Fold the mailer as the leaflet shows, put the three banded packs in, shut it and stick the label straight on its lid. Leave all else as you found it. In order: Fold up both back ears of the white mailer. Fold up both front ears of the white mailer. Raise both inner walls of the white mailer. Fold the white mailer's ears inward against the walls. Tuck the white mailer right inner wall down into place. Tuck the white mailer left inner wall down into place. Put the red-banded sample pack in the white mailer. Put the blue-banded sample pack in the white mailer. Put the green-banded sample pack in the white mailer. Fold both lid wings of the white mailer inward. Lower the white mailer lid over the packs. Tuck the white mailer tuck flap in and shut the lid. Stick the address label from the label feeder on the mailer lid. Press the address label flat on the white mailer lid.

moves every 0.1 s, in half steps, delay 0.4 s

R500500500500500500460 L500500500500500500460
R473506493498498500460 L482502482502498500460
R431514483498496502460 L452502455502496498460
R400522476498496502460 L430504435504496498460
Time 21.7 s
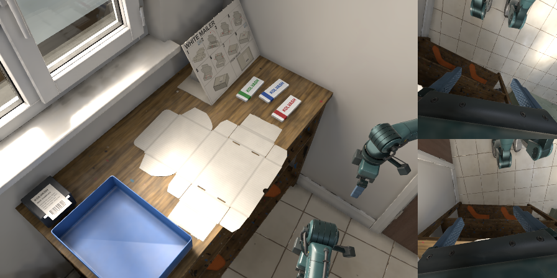C553 R617758399500600500461500408110e687716424 L570770338501600500461500408110e554724265

R390524473496496502460 L423506428504496498460
R390524475496496504460e396460480 L425506430504496498461
R390522475496494504500e398472476 L425506430504494498500
R392522473496494504500e398482472 L427504430504494498500
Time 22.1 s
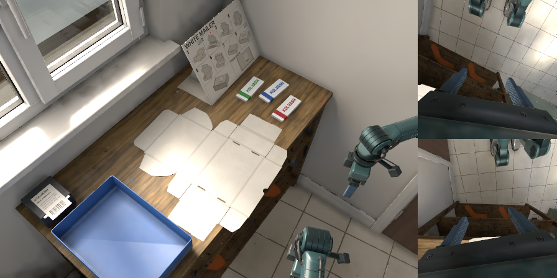C553 R610759397500600499462499408089e681712424 L565770334501600501462501408088e553725260

R390524473496496504500e399494468 L427504430504494498500
R390524475496496504500 L427504430504496500500
R390522475496494504500 L427506430504496500500
R390522475496494504500 L427504430504494498500
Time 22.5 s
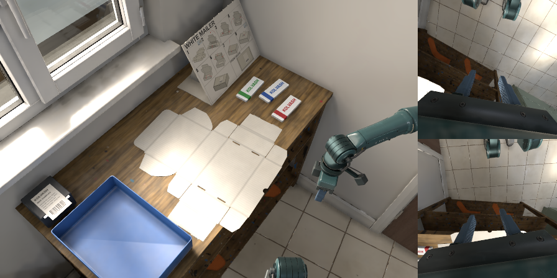C553 R585765391499600495466495406049e659704420 L548771318502600505466505406047e551728243

R392522475496496504500 L427504430504494498500e511498455
R420518480 L445504448e509496467
R461508490498498502500 L472502475e503498488
hold
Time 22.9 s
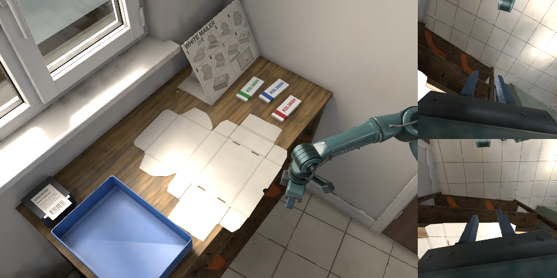C553 R563770385498600492469492405040e638704412 L532772303503600508469509405040e552731229

hold
hold
hold
B501500500
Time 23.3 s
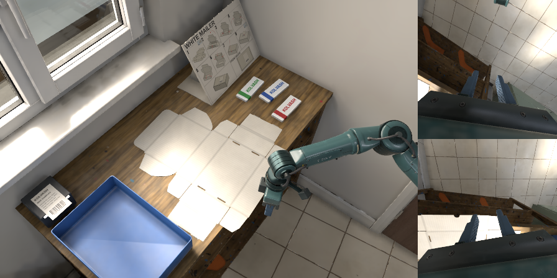C553 R549773382498599490471489405040e624709404 L523773295503599510471511405040e554731222

B506498497
B514495493
B525491488
B534487484
B543483480
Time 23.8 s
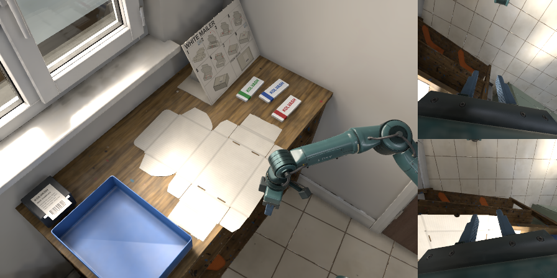C553 R549773382497599490471489405040e624709404 L523773295503599510471510405040e554731223

B551480477
B557478474
B561477471
B563475469
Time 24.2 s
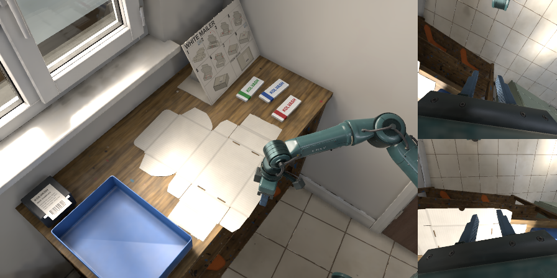C553 R545773392497599490468489406040e621709412 L516773306503599510468510406040e545731233

B566474468
B566474469
B564475470
B561476471
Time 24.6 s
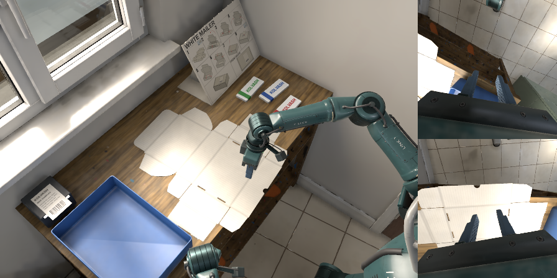C553 R535773417496599490461489408040e612709432 L500773334504599509461510408040e523731259

B556478473
B550481476
B543484480
B535487484
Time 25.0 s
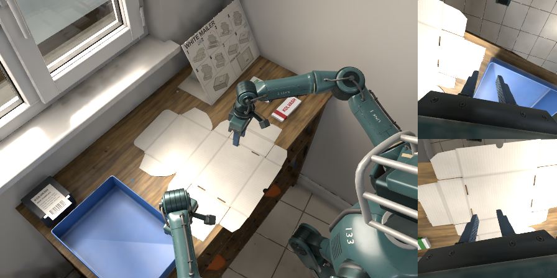C553 R527773449495599490453489412040e605709457 L484773369505599509453510412040e500731293

B526490488
B516494492
hold
hold
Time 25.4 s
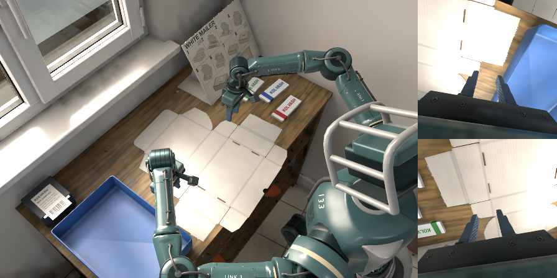C553 R522773475494599491447489416040e600709477 L473773398506599508447510416040e484731320

hold
hold
hold
hold
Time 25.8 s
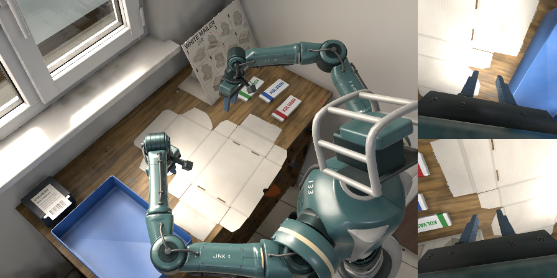C553 R521773484494599491445489417040e599709484 L470773409506599508445510417040e479731331

R502506500 L502506500
R506534499 L510536503
R512566497 L520568504
R512582497 L522584504500498500500
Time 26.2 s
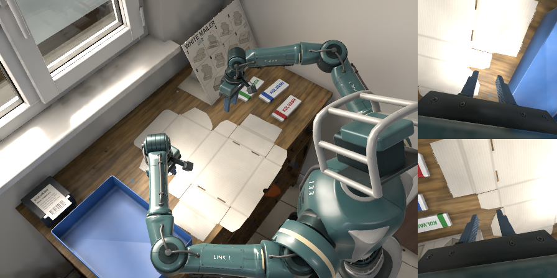C553 R521773484494599491445489417040e599709484 L471773408506599508445510417040e479731330

R510580497 L518582504
R504572496 L510574503
R500566498e490522501 L504566500
R498552498502498500500e488516499 L502550502
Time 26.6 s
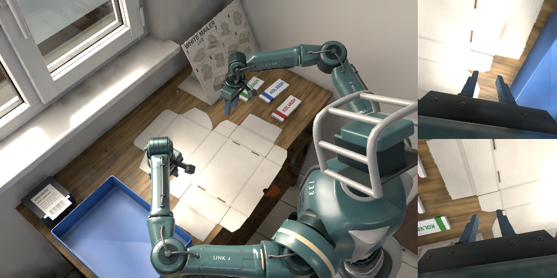C553 R522780483494599491445489417040e600712485 L473780409506599508445510417040e479734330

R498536498 L502536502
R500518500 L500518502
L500508500
hold
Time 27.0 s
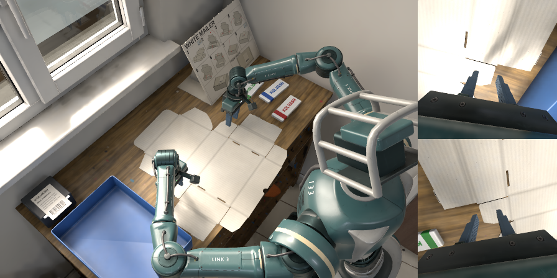C553 R523795483494599491445489417040e599718487 L475796409506599509445510417040e479741330

hold
R495502491 L505504509
R489502485 L511502515
R489502485 L510500517
hold
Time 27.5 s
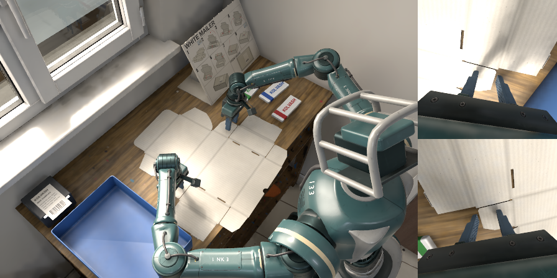C553 R523800482494599492446490417040e598720487 L475800410505599509445510417040e479742330

hold
R491500505 L502500522
R488500517 L499500534
R485500525 L498500542e502496536
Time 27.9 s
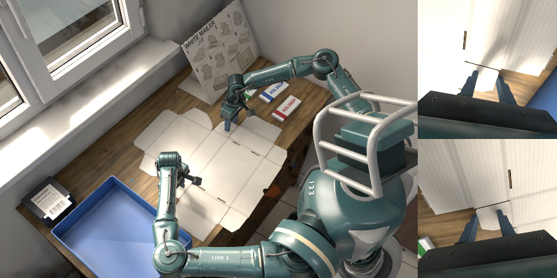C553 R522800481495600492445491417041e597720486 L476800411505600507446509417041e479742332

R486498523 L498498540e503496534
R489490511 L501488530e502494524
R492480497 L504478519e499488508
R491466487 L509466513e499488508
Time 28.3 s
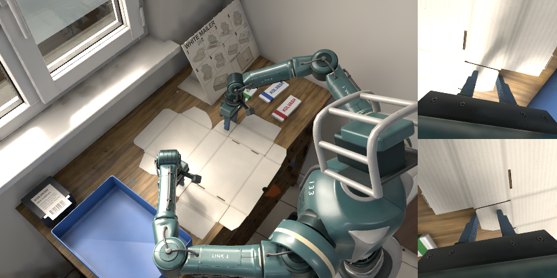C553 R522800484495600493445491417041e596720486 L475800413505600507446509416041e480743334

R490462481 L511462515e499486506
R484460476e495478493 L514460519
R483464472496500502500 L518464524e502488520
R477462466 L525460533e503486526
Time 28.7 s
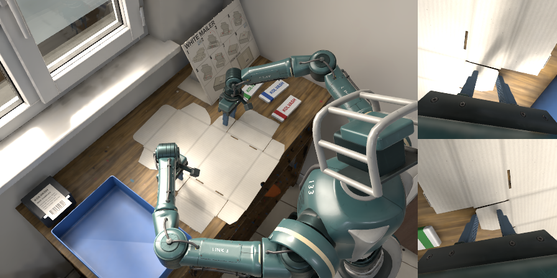C553 R521799488495600493445491417042e596721486 L474799417505600507446509417041e480741339

R474468461 L526468537
R469474453494498503500 L532472545507500495500
R465480448489498507500 L533480550509500493500
R463490444483498510500 L537488554515502489500
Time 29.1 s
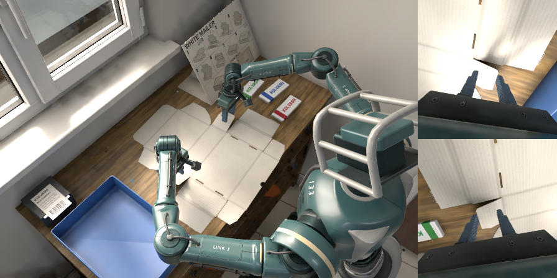C553 R519790486495600493445492417041e595716485 L476790420505600507445509417041e480737341

R463500446479500512500 L537498556519502486500
R463514446476500516500 L535512554522500484500
R465526448474500516500 L533526552524500482500
R470542459474500518500 L528540543524500482500
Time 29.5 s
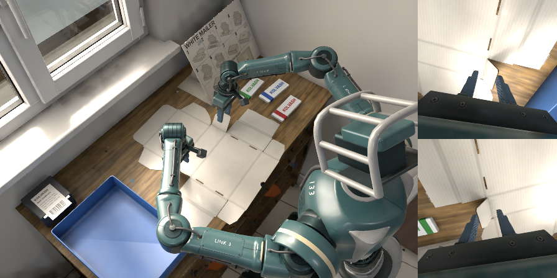C553 R514782478493599491445489417041e592714482 L481782427506599510446511417040e481734347

R477554468474498516500 L519554532524500482500
R484550476474498518500e511548515 L514548523526500484500
R491546487478500516500 L509546513523500486500
R496532496 L505532507515500491500
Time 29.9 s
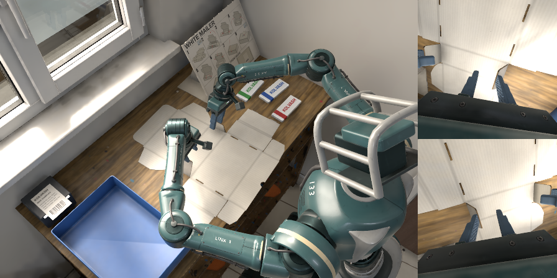C553 R507781467484596476447471420039e591717482 L488781438515596525447529420039e482738351

R500508500 L500508500504500496500
R509466513509500495500 L491466487491500505500
R522436526517500488500 L483436470481500512500
R536424540521500486500 L477424449478500516500e489434489
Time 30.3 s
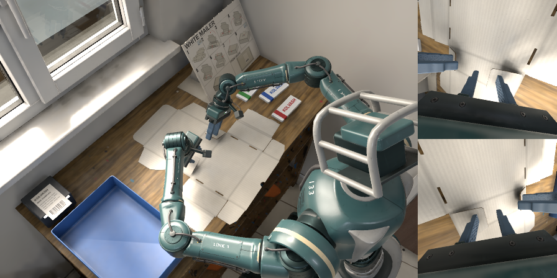C553 R504791462475589462451454426040e592728485 L491791443525589538451545426040e482748347

R554434548522500484500e530440501 L477434431479500514500
R571450549522500484500e546442507 L480450414477500514500
R584464545521500486500 L491466405479500514500
R596494524517500488500 L516494403481500512500
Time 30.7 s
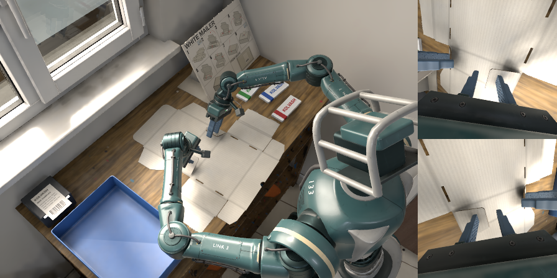C553 R505787464476590464450457425040e593724485 L490787441524590536450543425040e482745346

R600516500515500489500 L539516407483500510500
R602532484513500491500 L555530411485500509500
R601536478511500491500e569490511 L559536413487500507500
R593538473507500493500 L560542424491500505500
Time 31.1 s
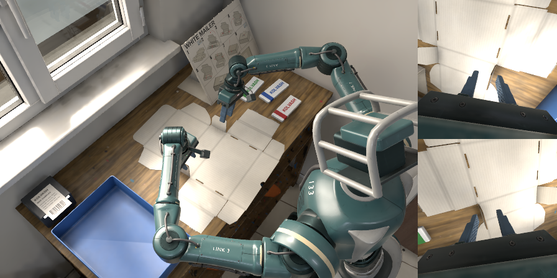C553 R519776474486597479447475419040e602712487 L486776424514597522447526419040e479734338

R584542468505500494500 L561544434494500501500
R576548465 L562548444496500500500
R570550463 L563550448
R566550460e541530508 L563550454
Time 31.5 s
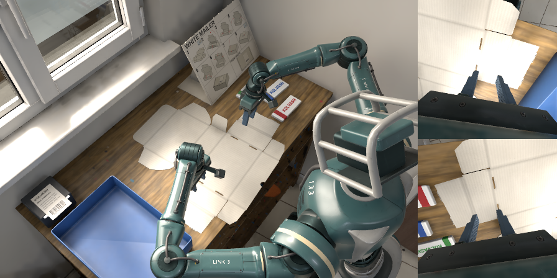C553 R538780473491599488446485417040e618710490 L494780407508599513446515417040e479735325

R560548464e537534508 L556548459
R538546478e520528506 L535546475
R515540489500500500500e500520504 L515540491
R500524496 L504524500
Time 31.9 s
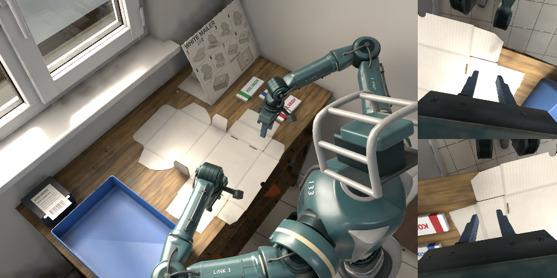C553 R557790466494599491445489417040e629712492 L509790393506599509445511417040e480739317

hold
L500510502500500500500
hold
hold
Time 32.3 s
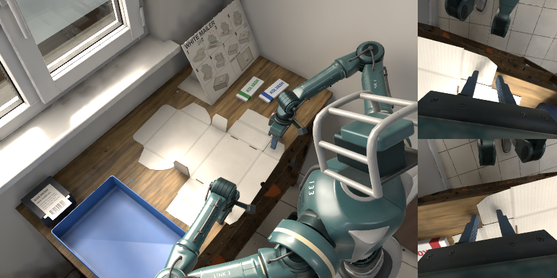C553 R565799461494599491445489417040e634718493 L517799387506599509445511417040e481743314

R493506491 L507504511
R489502485 L512500517
R487500485 L512500517
R493498491498500502500 L505498509
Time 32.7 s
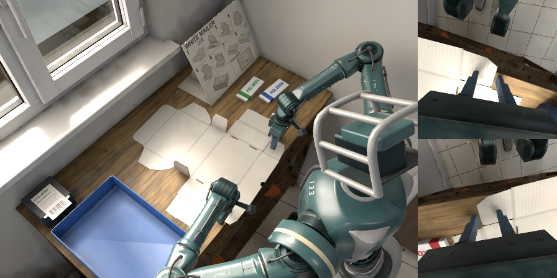C553 R565799461494600492445491417040e633718493 L517799387505600508445509417040e481743315

R493490489 L505488509
R491478489 L505478511
R489468487 L507468513
R487464485 L510464517e497480514
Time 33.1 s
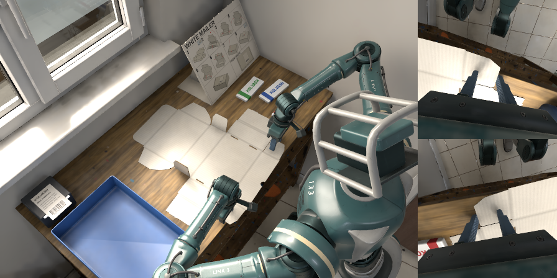C553 R565799460496600493445491417042e632717493 L518799388505600507445508417041e480744318

R486462479 L514462521e496476522
R482462474 L517462528
R477464468 L521464534
R474466461 L524466541
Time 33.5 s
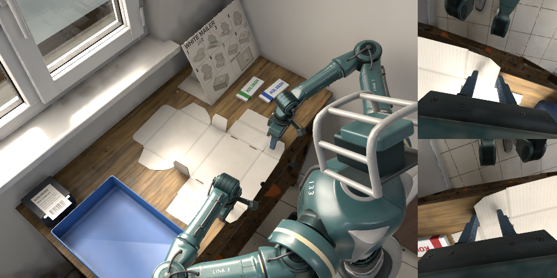C553 R564796459496600493445492417042e632716493 L518796388504600507446508417041e480742318

R470472455491498505500 L529472547509500495500
R467480450487498509500e473486493 L533478552511500491500
R463490446483500510500 L535488556517500488500
R463500446479500512500 L535500556521502486500
